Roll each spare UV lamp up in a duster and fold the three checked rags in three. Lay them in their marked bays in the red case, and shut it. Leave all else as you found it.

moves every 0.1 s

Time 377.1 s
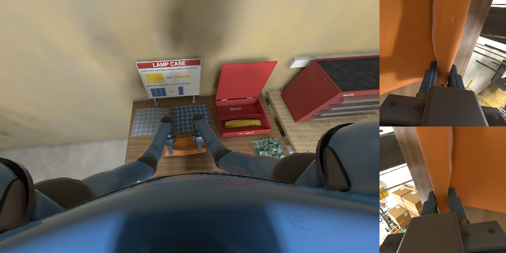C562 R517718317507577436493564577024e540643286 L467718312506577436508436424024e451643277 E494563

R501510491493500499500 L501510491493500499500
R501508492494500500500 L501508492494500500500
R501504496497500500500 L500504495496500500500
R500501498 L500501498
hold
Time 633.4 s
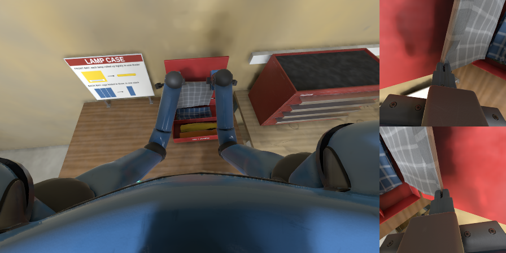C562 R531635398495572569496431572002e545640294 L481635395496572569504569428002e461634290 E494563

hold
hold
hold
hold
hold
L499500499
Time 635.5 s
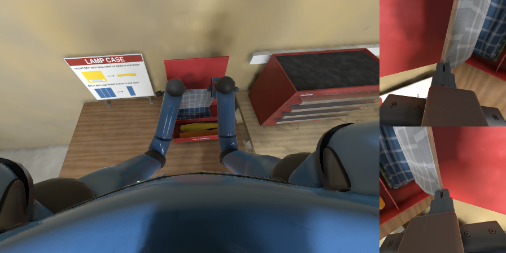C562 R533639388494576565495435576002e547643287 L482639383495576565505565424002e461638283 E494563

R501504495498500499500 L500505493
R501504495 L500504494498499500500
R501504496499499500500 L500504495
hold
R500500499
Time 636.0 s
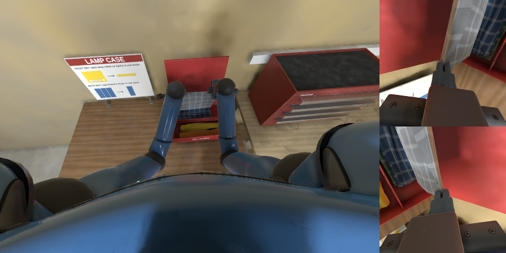C562 R533642386494578563493437577002e547644285 L482641381494578563507563423002e460639282 E494563

L500499500
hold
hold
hold
hold
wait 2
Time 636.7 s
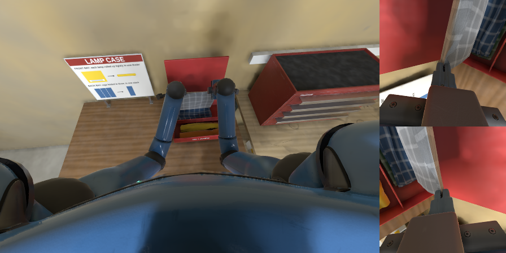C562 R533641385494578563493437577002e547644285 L482641381494578563507563423002e460639282 E494563

R501503497499500500500 L500503497499500500500
R501506494497500500500 L500506494498500500500
R501508493497500500500 L501508492497499500500
R501509492497500499500 L501509491496499500500
R501511492497500499500 L500511491496500500500
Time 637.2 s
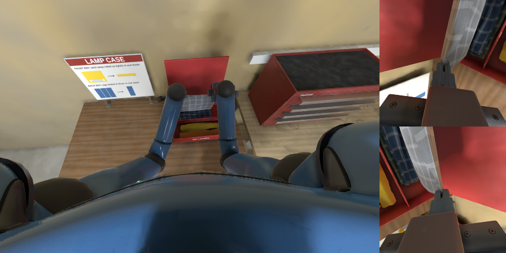C562 R533645382494581559493441580002e547644283 L483645377494581559507559420002e460640280 E494563

R501511492496500500500 L500512491496500500500
R501512492496500500500 L501512491496499499500
R502512492496500499500 L501512491496499499500
R501512492496500499500 L500512491496500500500
R501512492496500500500 L500512492497500500500
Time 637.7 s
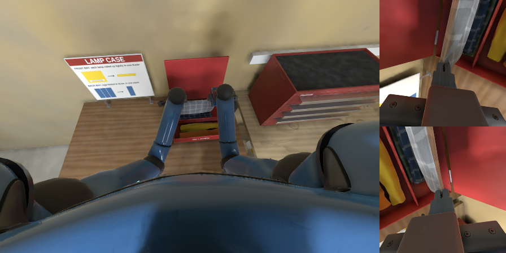C562 R534652378494585553492447584002e548645280 L483652372495585553508553416002e459641278 E494563

R501512493497500500500 L500512493497500500500
R501511494497499499500 L501511493497500500500
R501510495497499499500 L501510494497499500500
R501508495497500500500 L500508495497499500500
R501504497 L500505497
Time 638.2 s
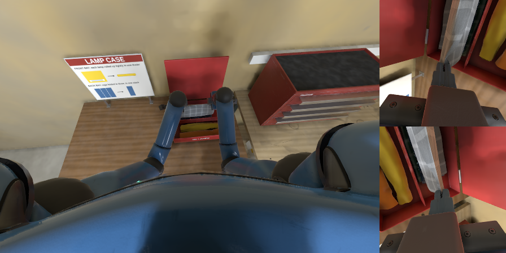C562 R534658375494587548491452587002e548646278 L484658369495587548509549413002e459642276 E494563

hold
R500500500
L499499500
hold
hold
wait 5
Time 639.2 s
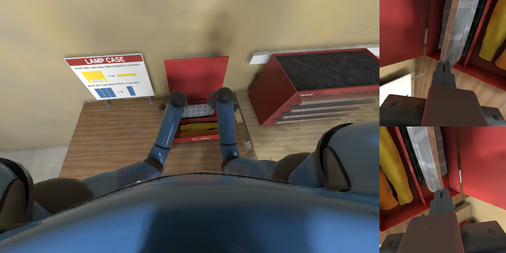C562 R534658375494587548491452587002e548646278 L484658369495587548509548413002e458642275 E494563

R500502503 L499502503499500500500
R500505507499500499500 L499505507
R500506509498500499500 L499506509499500500500
R499507510498500500500 L499507510498500500500
R499508510498500500500 L498508510498500500500
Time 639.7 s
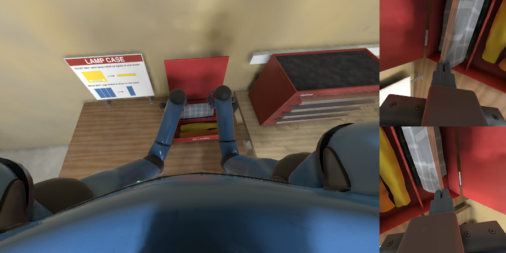C562 R534661379494589546491454588002e548645281 L483661374495589546509546412002e459641278 E494563

R499508510 L498508510498500500500
R499508511499500500500 L499508511
R499509511498501500500 L499509511498500500500
R499510511498501499500 L498510511498500500500
R499511512498500499500 L498510512498500500500
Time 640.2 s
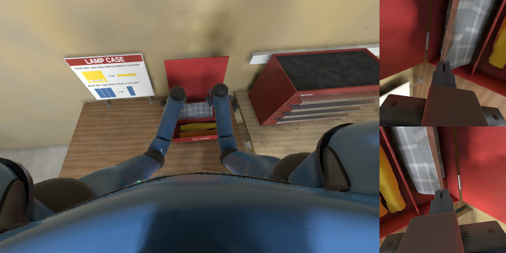C562 R533667385495590543491457590002e547643286 L482666380495590543509543410002e459639283 E494563

R499511512 L498511512
R499510512499500500500 L499511511499500500500
R499511511498500500500 L499511511498500500500
R500511511 L498511511
R500510511499500500500 L498510511499500500500
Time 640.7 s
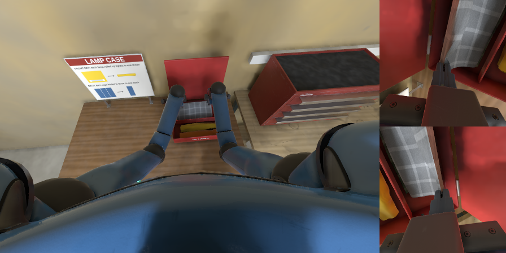C562 R532673392495592540491460591002e546641292 L482673386495592540509540409002e460636288 E494563

R499510510 L499510510499500500500
R499509510499500500500 L499510510499500500500
R499510510498500499500 L498509510499500500500
R499509509 L498509509499500500500
R499508508 L499508508499500500500
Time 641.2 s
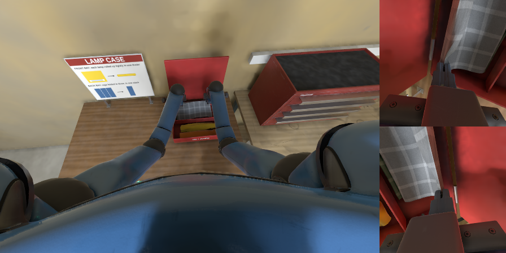C562 R532679397496592538490462592002e546638297 L481678392496592538509538408002e460633293 E494563

R500507507499500500500 L499507507499500500500
R500506506 L499506506
hold
R500500501 L499501500
hold
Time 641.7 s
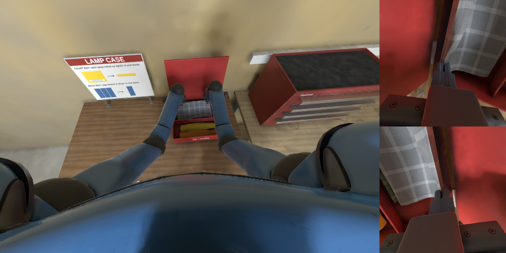C562 R531681400495593537490463592002e545637299 L481681394496593537509538408002e460631296 E494563

hold
R501502497497500500500 L500502497496500500500
R501505494494500499500 L501505494493500499500
R501507493492500499500 L501506493492500499500
R501507491491500499500 L500507492491500499500
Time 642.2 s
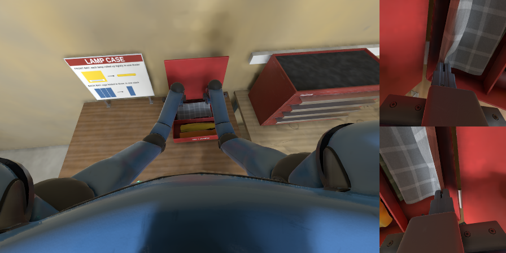C562 R532683397496596528490471595002e545636301 L481683392497596528510528405002e461629298 E494563

R502507490490500499500 L500507490490500499500
R502508489489500499500 L501508489489500499500
R502508488489500498500 L501508488489500499500
R501509488489500498500 L501509488489500499500
R501509489490500499500 L501509488490500499500
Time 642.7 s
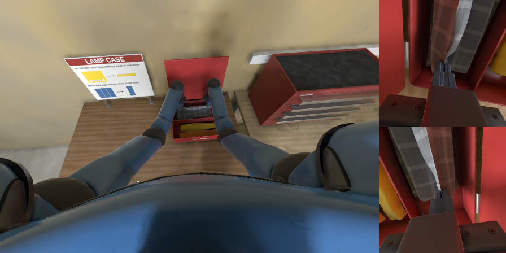C562 R532688391499600508489492599002e545632306 L482688386499600508510508401002e461625303 E494563

R501510489491500499500 L501509489491500500500
R502509491493500499500 L501510490493500500500
R502510491494500499500 L501510491494500499500
R501510492496500499500 L500510493496500499500
R501510494497500499500 L500510494497500500500
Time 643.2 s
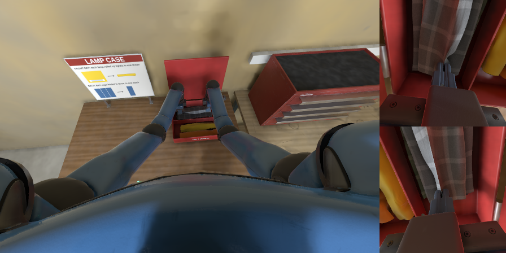C562 R533694386500600497489503599002e544631309 L482694381500600497510497401002e462622306 E494563

R501510495497500500500 L500510494497500500500
R501508496 L500508496
R500504498
L500501499
hold
hold
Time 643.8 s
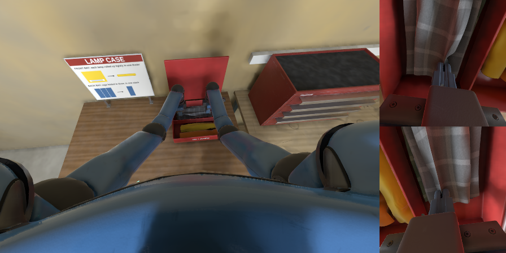C562 R533697385500600495489505599002e544630309 L483697380501600495510495401002e462621307 E494563

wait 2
R501500500
R501501500 L499501500
R500503500 L499503500
R500504500 L500504500
R500504500 L500504501
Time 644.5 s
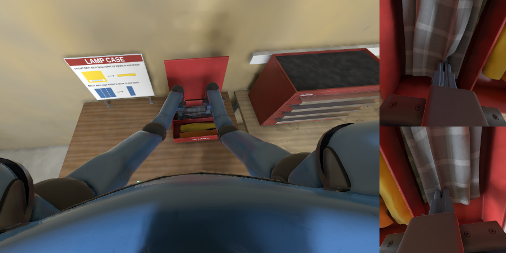C562 R533698385500600495489505599002e544630309 L483698380501600495510495401002e462621308 E494563

R500504500 L500504501
hold
R501501500500500499510 L499501499500500500510
R501500498500500500507 L500500497500500500508
R500499496500500500512 L500500496500500500512
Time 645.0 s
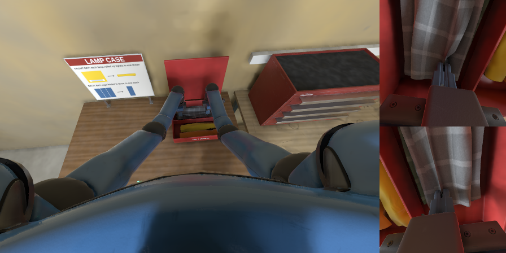C562 R533699385500600495489505599002e544630309 L483699379501600495510495401002e462620308 E494563

R501499496 L500500496
R501500497500500500517 L500499497500500501513
R500500497 L500500497
R500500497500500500505 L501500497500500500505
R500500497 L501500497
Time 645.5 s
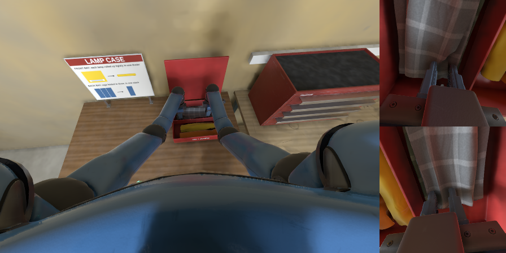C562 R533699383500600495489505599024e544632307 L483699378500600495510495401024e462623305 E494563

R500500497500500500505 L500499497500500500505
R500499497 L500499497
R500499497500500500504 L501500497500500500504
R500500497 L501500497
L500500498
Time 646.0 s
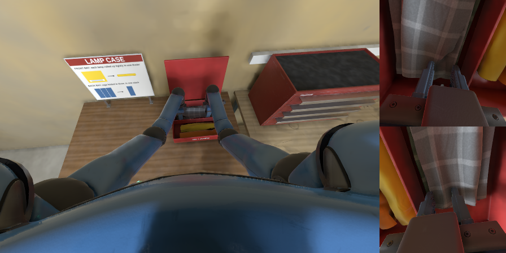C562 R533699382500600495489505599033e545633306 L483699376500600495510495401033e462624304 E494563

R500500499
hold
L500499499
hold
hold
hold
